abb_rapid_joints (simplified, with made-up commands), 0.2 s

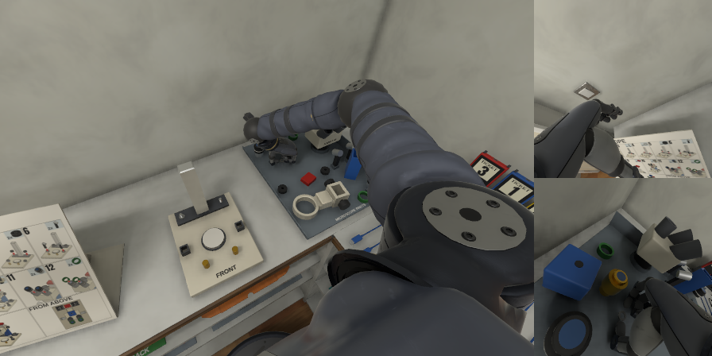R joints 76 47 -113 68 64 -81 137, 536 -481 4, 0 0 -100, -23 -97 0, 13, tips 17 27 107, 18 66 108, 6 43 74, -10 40 66, -21 39 60. L joints 103 47 -70 104 75 -96 54, 550 200 443, 0 0 -100, -100 0 0, 96, tips 15 12 123, 21 -106 124, 4 -106 125, -13 -107 122, -28 -104 102. Torso joints 738. Base. Head -40 50. Camera 109 -49 644, 49 -41 -77, -64 -76 0
T_ROB_R: MoveAbsJ [76.1,47.0,-113.0,68.0,63.8,-80.5,137.0], v10, fine, tool0;
T_ROB_R: g_MoveTo 12.6;
T_ROB_R: Set_thumb [17.3,27.2,106.7];
T_ROB_R: Set_index [17.6,66.2,107.5];
T_ROB_R: Set_middle [6.1,43.4,73.8];
T_ROB_R: Set_ring [-9.8,39.9,66.2];
T_ROB_R: Set_little [-21.5,39.4,59.6];
T_ROB_L: MoveAbsJ [103.0,46.7,-70.1,104.0,74.7,-95.7,53.7], v10, fine, tool0;
T_ROB_L: g_MoveTo 96.0;
T_ROB_L: Set_thumb [15.1,12.0,123.1];
T_ROB_L: Set_index [21.1,-105.7,124.2];
T_ROB_L: Set_middle [4.0,-106.2,125.3];
T_ROB_L: Set_ring [-12.5,-106.9,121.6];
T_ROB_L: Set_little [-28.1,-104.4,102.2];
Set_torso [737.5];
Set_base [0.0,0.0,0.0];
Set_head [-40.1,50.4];

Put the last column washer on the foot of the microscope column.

T_ROB_R: MoveAbsJ [76.1,47.0,-113.1,68.0,63.8,-80.5,137.0], v10, fine, tool0;
T_ROB_R: g_MoveTo 6.1;
T_ROB_R: Set_thumb [17.3,32.2,106.7];
T_ROB_R: Set_index [17.6,62.2,108.5];
T_ROB_R: Set_middle [6.1,43.5,73.4];
T_ROB_R: Set_ring [-9.8,39.8,66.2];
T_ROB_R: Set_little [-20.8,39.4,59.0];
Set_head [-40.1,50.2];
